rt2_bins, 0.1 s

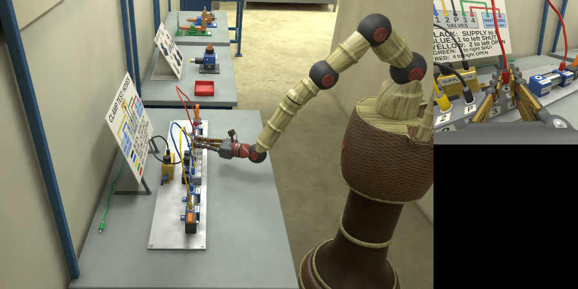R 836 80 950, 97 -22 -8, -22 -97 1, 14. Base. Camera 520 1502 1880, 13 -83 -54, -98 -18 3

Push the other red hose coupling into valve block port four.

0 128 128 125 128 128 128 255 128 128 128
